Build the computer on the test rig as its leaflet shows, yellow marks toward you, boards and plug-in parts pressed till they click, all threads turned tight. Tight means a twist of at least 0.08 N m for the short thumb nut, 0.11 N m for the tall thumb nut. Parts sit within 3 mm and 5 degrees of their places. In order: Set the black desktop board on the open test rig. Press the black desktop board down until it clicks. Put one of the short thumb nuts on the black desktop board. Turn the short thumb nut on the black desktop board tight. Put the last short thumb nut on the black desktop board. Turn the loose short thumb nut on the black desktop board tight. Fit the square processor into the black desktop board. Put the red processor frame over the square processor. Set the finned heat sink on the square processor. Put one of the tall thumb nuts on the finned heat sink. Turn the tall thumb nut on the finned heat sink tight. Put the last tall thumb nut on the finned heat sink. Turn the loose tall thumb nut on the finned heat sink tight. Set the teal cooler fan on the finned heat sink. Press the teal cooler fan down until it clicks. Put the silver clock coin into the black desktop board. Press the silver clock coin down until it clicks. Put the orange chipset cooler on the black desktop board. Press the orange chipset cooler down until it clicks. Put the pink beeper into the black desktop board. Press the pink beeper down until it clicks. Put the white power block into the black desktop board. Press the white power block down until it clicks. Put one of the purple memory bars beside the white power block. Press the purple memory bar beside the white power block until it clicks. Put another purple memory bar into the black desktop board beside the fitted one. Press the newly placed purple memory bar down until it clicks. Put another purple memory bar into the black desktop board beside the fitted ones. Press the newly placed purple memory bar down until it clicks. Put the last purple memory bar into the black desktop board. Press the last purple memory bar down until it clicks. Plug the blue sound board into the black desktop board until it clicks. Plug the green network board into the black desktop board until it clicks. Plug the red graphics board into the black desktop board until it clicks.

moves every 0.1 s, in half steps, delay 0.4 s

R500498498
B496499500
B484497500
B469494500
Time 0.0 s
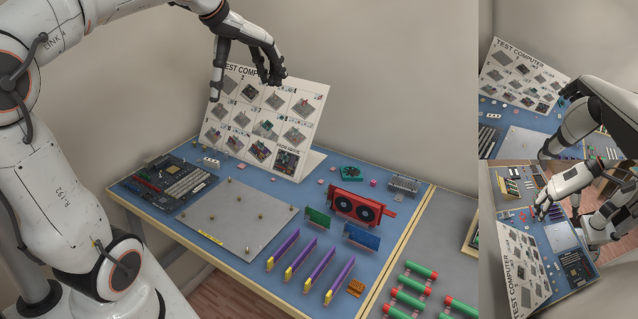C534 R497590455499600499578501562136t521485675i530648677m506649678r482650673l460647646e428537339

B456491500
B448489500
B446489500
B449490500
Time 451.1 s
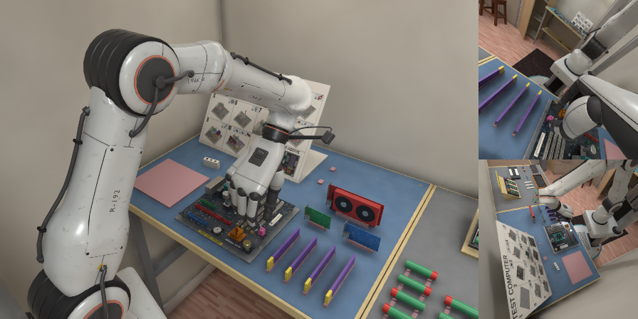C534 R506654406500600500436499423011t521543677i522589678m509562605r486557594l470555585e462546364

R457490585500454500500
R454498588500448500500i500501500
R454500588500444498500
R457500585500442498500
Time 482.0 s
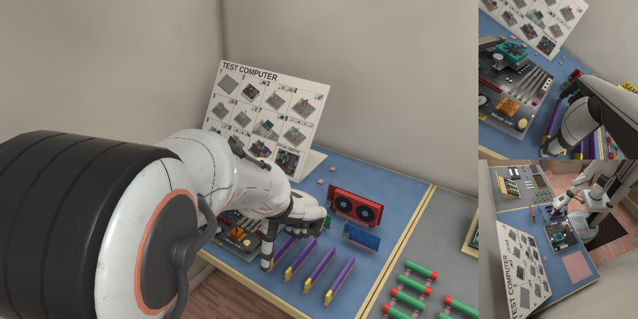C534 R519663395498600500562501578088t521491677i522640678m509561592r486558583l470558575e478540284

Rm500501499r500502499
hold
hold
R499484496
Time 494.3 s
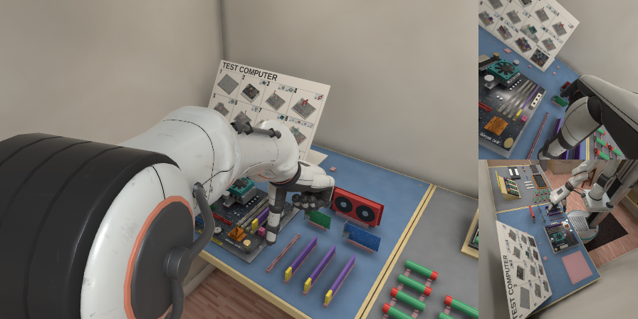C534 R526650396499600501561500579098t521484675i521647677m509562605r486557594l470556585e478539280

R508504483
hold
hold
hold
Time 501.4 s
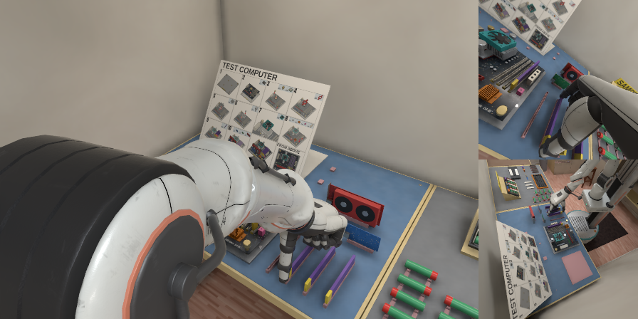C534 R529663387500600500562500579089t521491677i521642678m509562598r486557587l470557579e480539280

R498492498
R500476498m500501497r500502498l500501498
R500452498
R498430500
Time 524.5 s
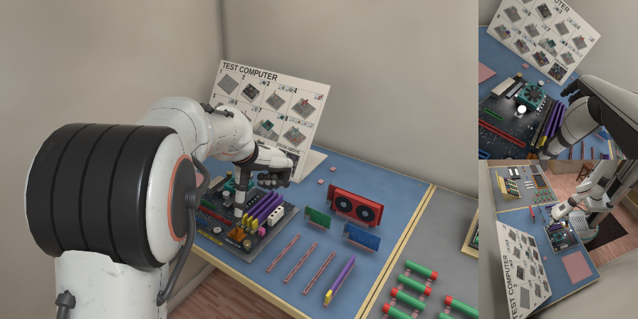C534 R505651424500600500562500579100t521485675i521649676m509562602r486558587l469556582e476547300

Rr500500503
hold
Rr500499502
hold
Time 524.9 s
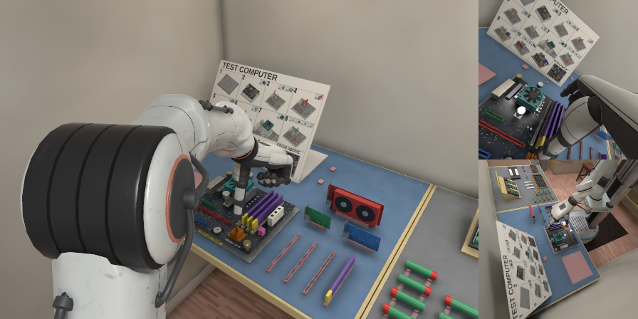C534 R505650424500600500562500579099t521484675i521648676m509562605r486558591l470555584e476547300

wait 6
R502498498t500503501i500491502
R504496501t500508501i500485502
Rt500511501i500484501
Rt500512500i500489500
R500498498t500511500i500490500
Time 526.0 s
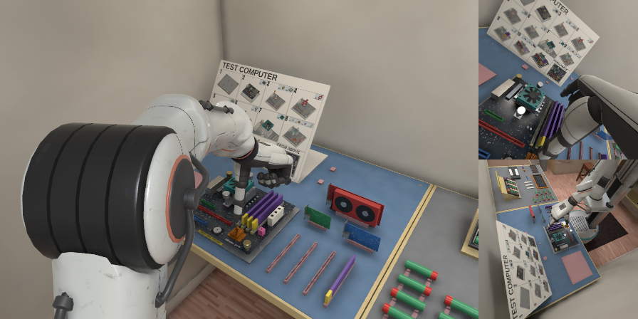C534 R505650425500600500562500579097t521485675i521646677m509562605r486557594l470556585e476547300

Rt500512500i500495500
Rt500506500i500496500
Rt500505500
Rt500503500i500497500
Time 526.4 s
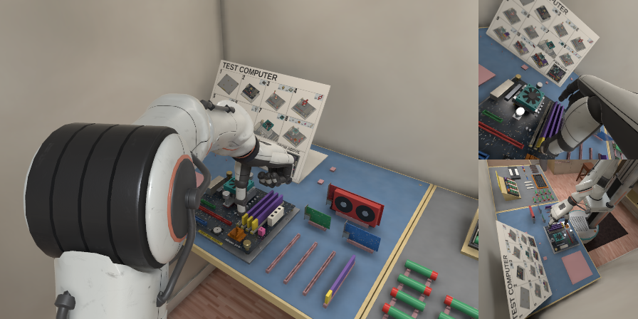C534 R506650425500600500562500579075t521499677i521628678m509562605r486557594l470556585e476547300

R498500498t500513500i500487500m500500497r500501497l500500498
R498512498t500503500i500498500m500499500r500500499l501500500
R501524496498500500500t500498500i500504500m500500501r500500501l500500501
R501526496l500500501
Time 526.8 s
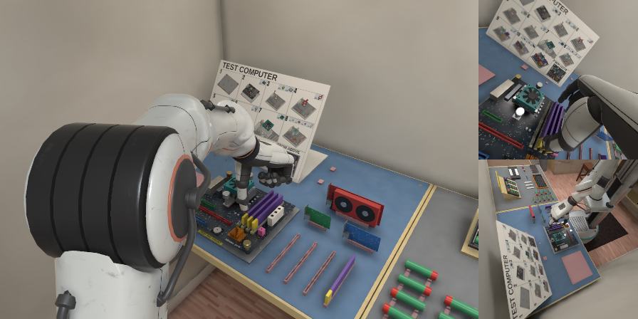C534 R506650425500600500562500579063t521508677i522623678m509562605r486557594l470556585e476547300

R501520494
R500526492500500500500i500503500
R502532490
R502538490i500504500
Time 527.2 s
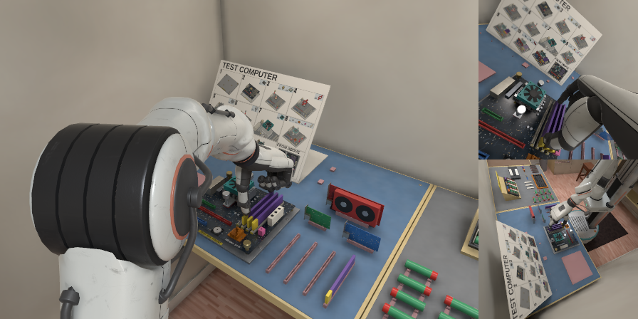C534 R506654425500600500562500579059t522511677i522620678m509562605r486557594l470555585e476548302

R502544490t499498500
Ri499505499
hold
Rt500497501i500504500
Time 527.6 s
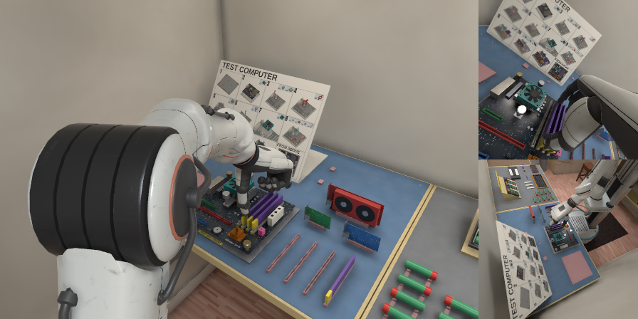C534 R505654425500600501561499579059t522511676i522621678m509562606r486557594l470556585e476548302

Rt500496501
R502540490
R502530492t501489500i501511500
R502518492t501481499i501518499
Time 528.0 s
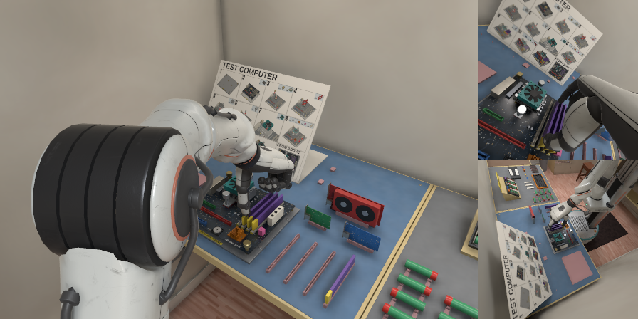C534 R505654425499600500561500579059t521512676i521622677m509562606r486557594l470556585e477548302

R501502494t501475499i501523499
R499486496t500475498i500509500
R498470500t500489498i500498501
R500472500t500505500i500494501
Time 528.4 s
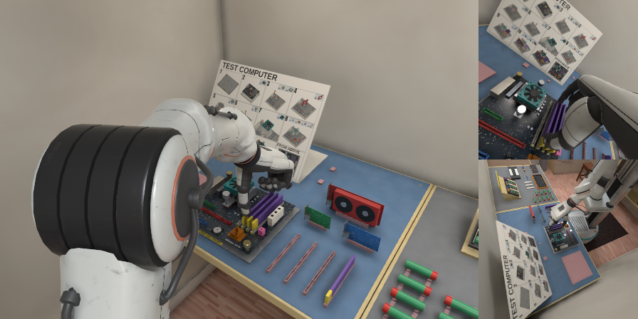C534 R506654425499600500562501579062t521511677i521626678m509562606r486557594l470556585e477548302

R500486500t500510501i500496500
hold
hold
hold
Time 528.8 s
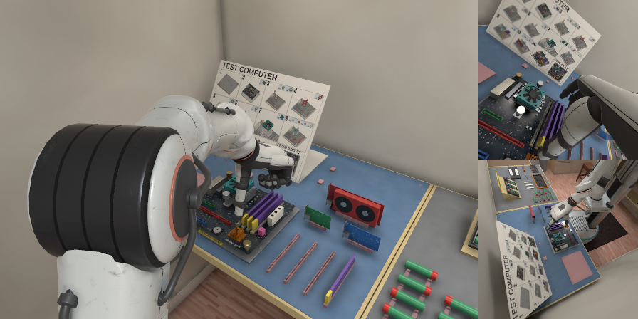C534 R506651425500600500562501579092t522487675i522639678m509562606r486557594l470556585e476547301

R501482496t500499500i500502500
R504466493t500493500i500507500
R518462475t500489499i500510499
R534474456
R549488437t500497499i500503499
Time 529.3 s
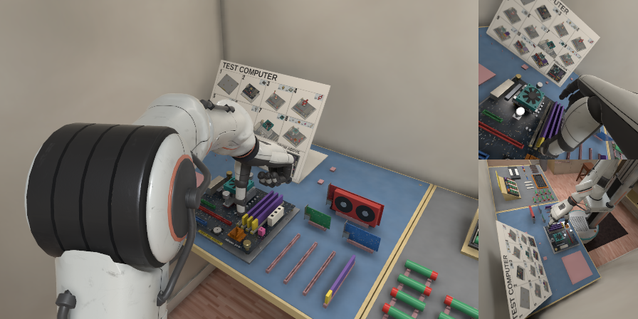C534 R506650425500600500562500579083t522495676i522637678m509562606r486557594l470556585e476547301

R557504426
R562514421
R562514421
R562514421
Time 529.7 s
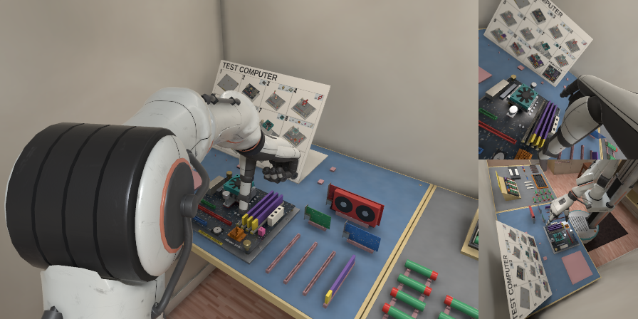C534 R511644419500600500562500579098t522484675i522646677m509562606r486557594l470556585e477543292

R560514421
R562516421
R562516421
R562516423
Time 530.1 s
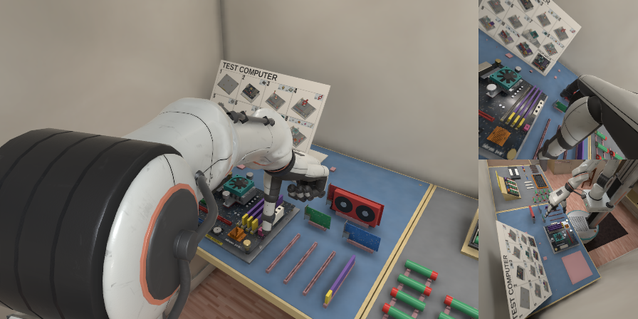C534 R525646402499600500561500579099t522484675i522648676m509562606r486557594l470556585e479540282

R560514423
R554512432
R545510442
R532508456
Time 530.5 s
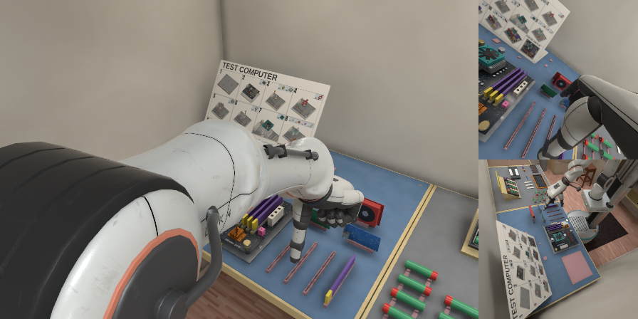C534 R538650386499600500561500579099t522484675i522648676m509562606r486557594l470556585e480538274

R521504470
R510502484
hold
hold
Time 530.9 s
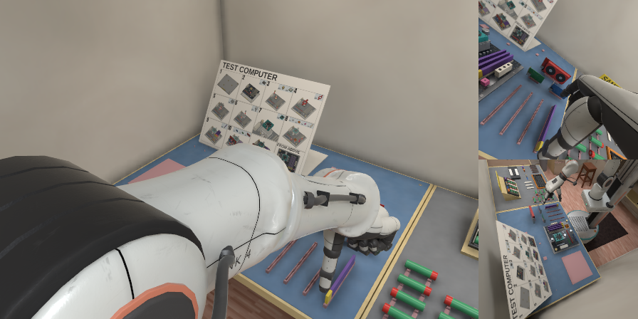C534 R549653372499600501561500579099t522484675i522648676m509562606r486557594l470556585e480537271

hold
hold
hold
hold
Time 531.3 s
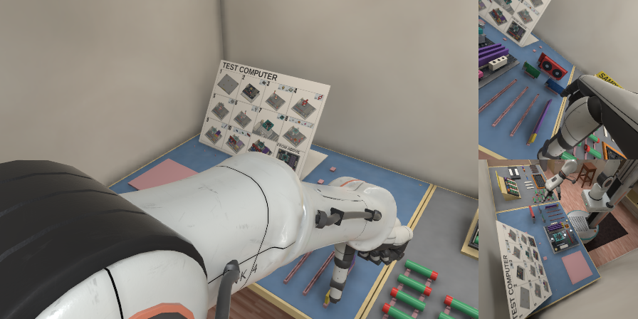C534 R551654370499600500561500579099t522484675i522648676m509562606r486557594l470556585e480537270

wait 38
R488508508
R476520515
R477532513
R486536507
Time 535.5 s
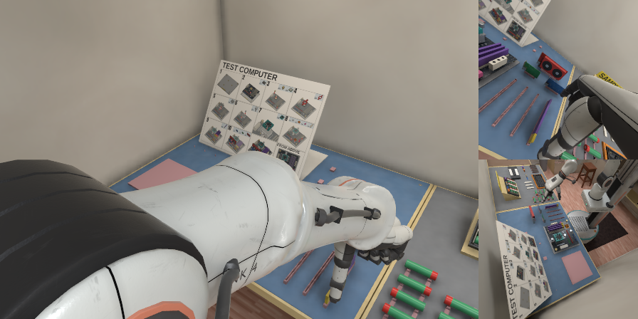C534 R551654370499600500561500579099t522484675i522648676m509562606r486557594l470556585e480537270

R494532501502502502500
R498526498
R500512498500500500500
hold
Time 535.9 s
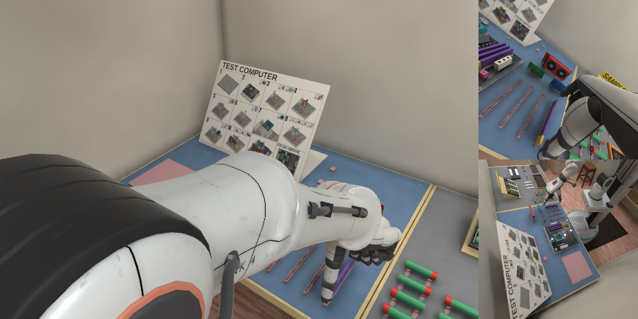C534 R548659372499600500562501579099t522484675i522648676m509562606r486557594l470556585e482538273

hold
hold
hold
hold
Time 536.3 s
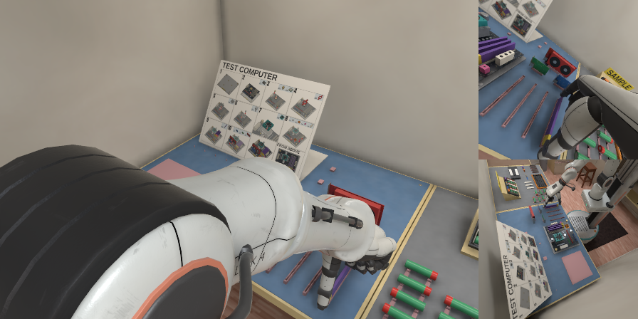C534 R547664372499600499562501578099t522484675i522648676m509562606r486557594l470556585e483539275

Rt500505501i500499500
Rt500510502i500495502
Rt500509501i500494501
Rt500503501i500499500
Rt500508502i500492502m500500498r500500498l500500498
Rt500516503i500485504m500499495r500500496l501500496
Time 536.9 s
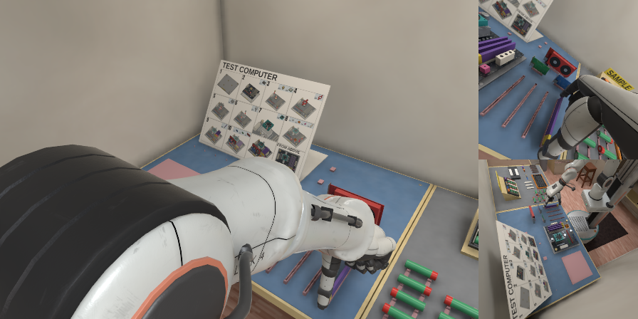C534 R547664372499600500562501578093t522489676i522645678m509562606r486557594l470556585e483538275

Rt500521503i500480504r500500496l501501496
Ri500480504m500500495r500500496l501501496
Rt500521502i500479504m500500495r500500496l501501496
Rr500500496
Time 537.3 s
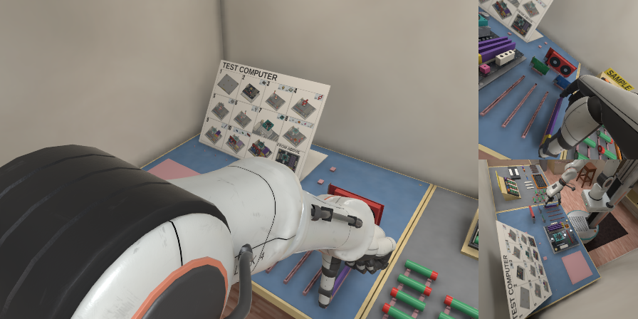C534 R547664372499600499562501578090t522492677i522643678m509562603r486557592l470556583e483538275

Ri500480504m500500496r500501496l500501497
Rm500500496r499501496l500501497
hold
Rm500500496r499501496l500501497
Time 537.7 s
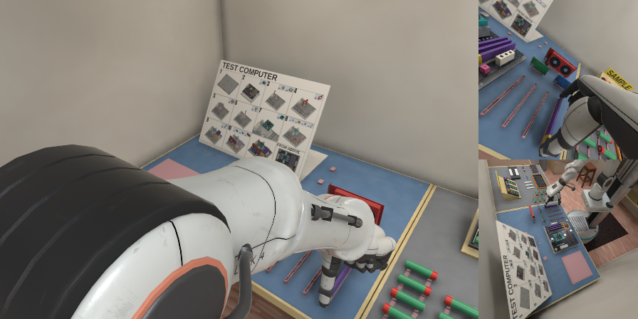C534 R547664372499600499562501578088t521492677i521642678m509562597r486557587l470557578e483538275

R500486498
R500468498m500501497r500502498l500501498
R498444500
R495424503m500502499r500502499
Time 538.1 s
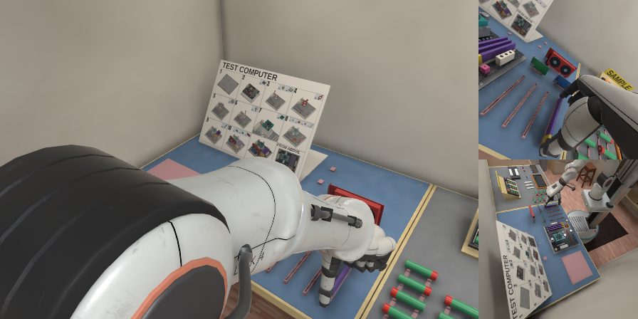C534 R547664372499600500562501578088t521493676i521643678m509562592r486558582l470558574e483538275

R487410513
R478402526
R464406541
R453422555
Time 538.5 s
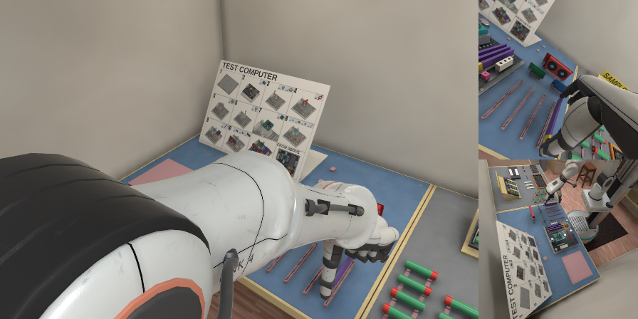C534 R547653373499600500562501578089t521493676i521643678m509563589r486560580l469559572e479537270

R444444570
R438464577
R433480582
R433488584
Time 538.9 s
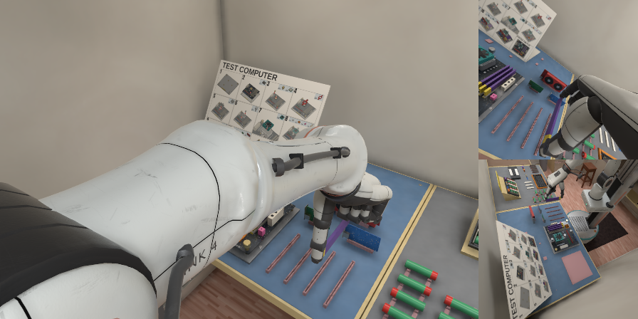C534 R539633382499600500562501578089t521493676i521643678m509564589r486560580l469559572e475536267

R431496583502498500500
R433502582
R433512580
R435526580
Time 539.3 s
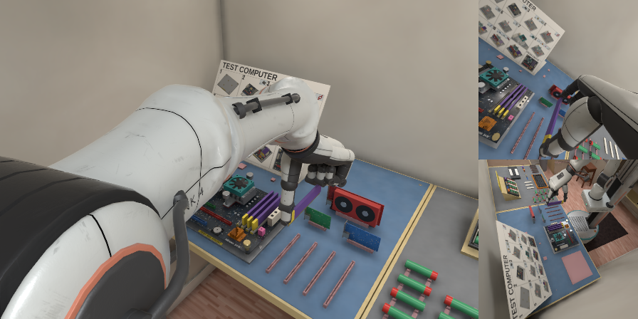C534 R525628399499600499562501578089t521493676i521643678m509564589r486560580l469559572e477538276

R444548568
R456570552
R470584534
R484584519
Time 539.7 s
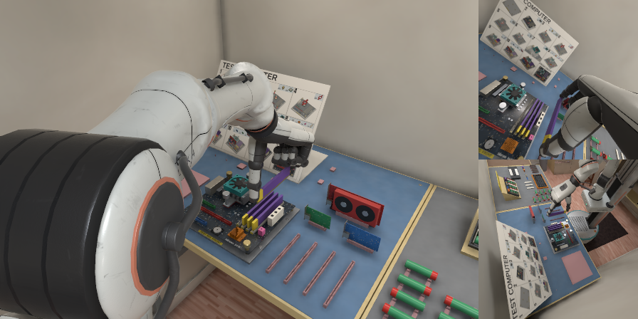C534 R510631417499600499562501579089t521493676i521643678m509564589r486560580l469559572e476542290

R495568505
R500546498
R501522496
R501506496
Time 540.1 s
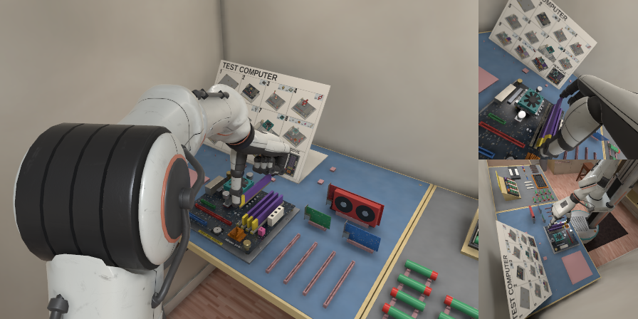C534 R502648426499600498562502579089t521493676i521643678m509564589r486560580l469559572e475548301

hold
hold
hold
hold
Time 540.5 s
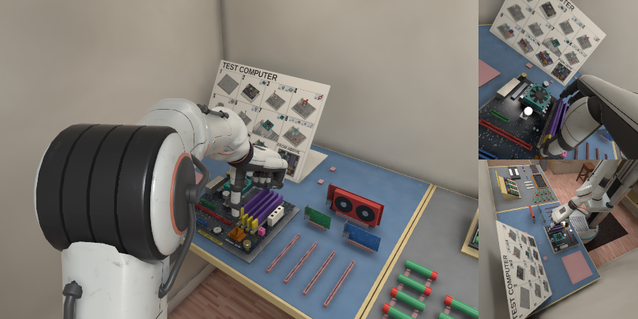C534 R502655427499600499562501579089t521493676i521643678m509564589r486560580l469559572e476549303

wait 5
R498504498
R496512499502500498500
R496514499
R498510498
hold
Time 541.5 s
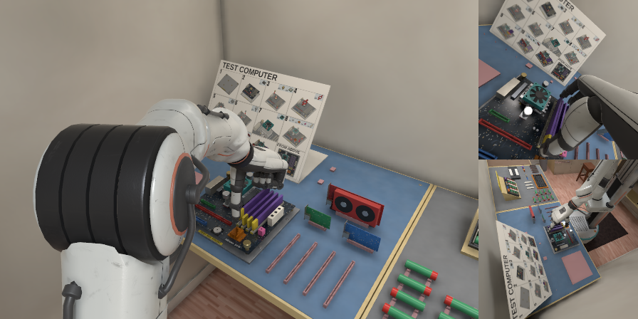C534 R502656427499600500562501579089t521493676i521643678m509564589r486560580l469559572e476549303

hold
Rt500516502i500485503r500501499
R500498498t500505501i500495501
Rt500499500i500501500r500499500
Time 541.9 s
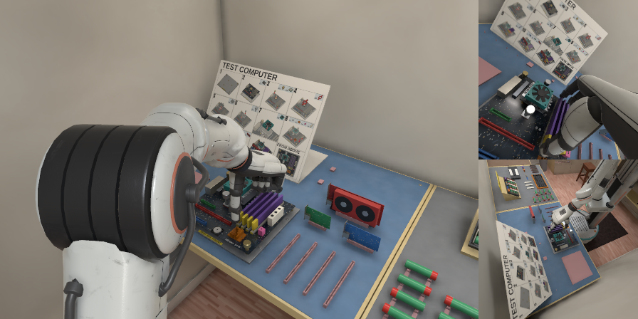C534 R502658427500600501562500579089t521493676i521643678m509564589r486560580l469559572e475549304

Rt500499500i500501500r500499500
Rt500499500i500501500
R500494498t500498500i500501499
R500480498t500494499i500503499m500499502r500500502l500499502
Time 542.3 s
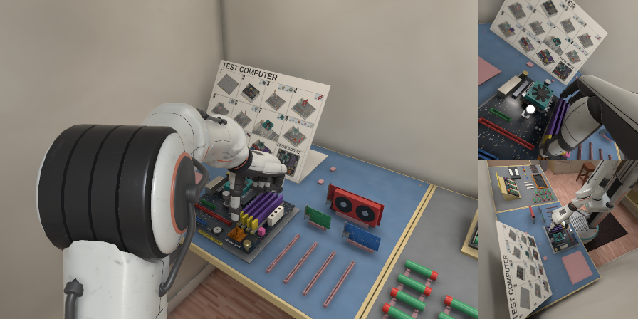C534 R502658427500600500562500579091t521491676i521644678m509564589r486560579l469559572e475549304

R500464498t500493499i500504499m500499508r500499502
R500460498t500496499i500506498m500497510r500498508l501497507
R500466498t501500500i500502499m500499510r500499506l501498505
R498482498m500500508r500499504
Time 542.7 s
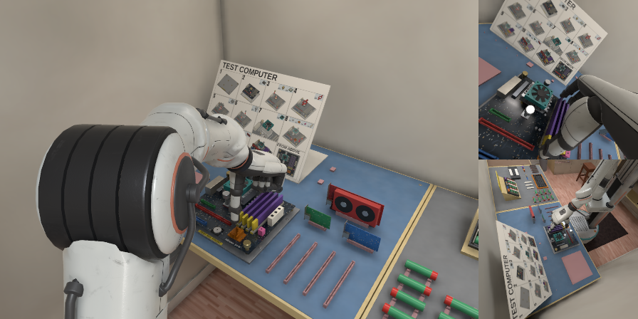C534 R502657427500600500562500579095t521487676i521644678m509564590r486560580l469559573e475549304

Rr500500503l501498504
Rt500501500m500500503
Rr499500503l501499503
Rr499500503l500500502
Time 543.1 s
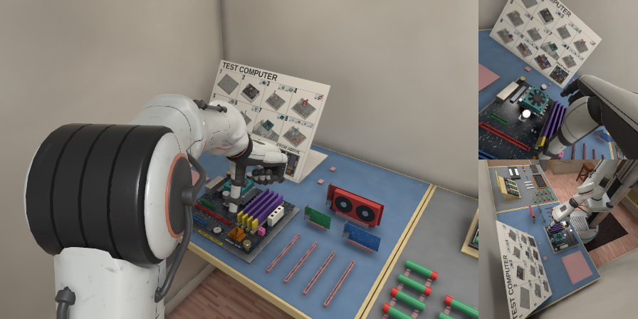C534 R502650427500600501562500579100t522483675i521649676m509561601r486558587l469556579e475548302

Rr500500503l500501502
Rr500500503
hold
hold
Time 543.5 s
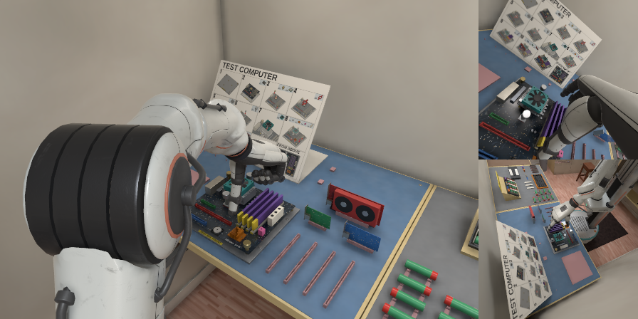C534 R502650427500600500562500579100t522484675i521649676m509562605r486558591l470554583e475548302

hold
hold
hold
hold
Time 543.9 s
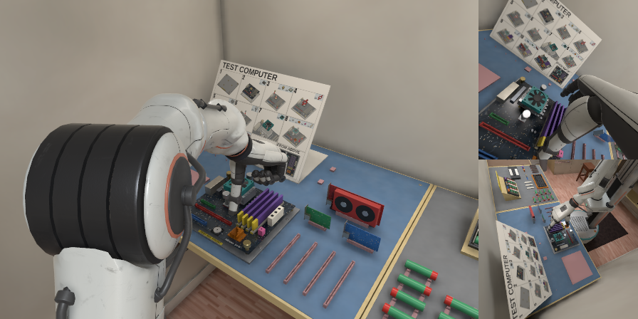C534 R502650427500600500562500579099t522484675i521649676m509562605r486558594l470555584e475548302

R500498498t499504501i500497501
R502498498t499510502i500486502
R504498501498500502500t500514501i500481502
Rt500511501i500485501
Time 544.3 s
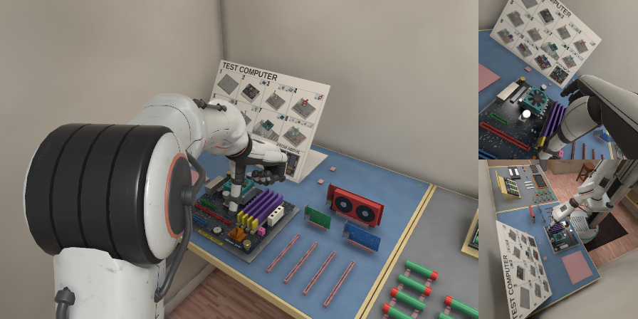C534 R502650427500600500562500579099t522484675i521649676m509562605r486558594l470555584e475548302

R500498498500500500500i500489500
Ri500495500
Rt500502498i500496500
Rt500508499
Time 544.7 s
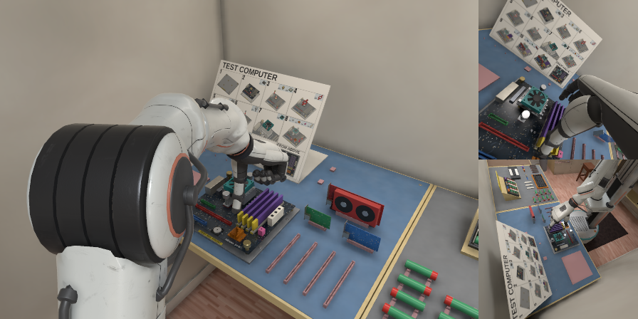C534 R503650427499600499562501579076t521498678i521630678m509562605r486558594l470555584e476548302

Rt500502500i500495500
Rt500517501i501480500m500500497r500500497l501501498
R500500498t500504500i500501500m500500501r500499500l501500500
R500512498t501513500i501494500m500500499r500500499l501500500
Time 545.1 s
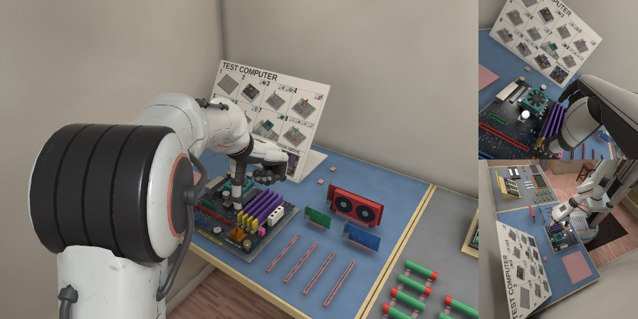C534 R503650427499600500562501579067t521504677i521624678m509562605r486558594l470555584e475548302

R501524496t500496499i500511499m500500502r500500502l500500502
R499526494i500506500r500500501l500500501
R501518494
R502524492t499495500i499505500
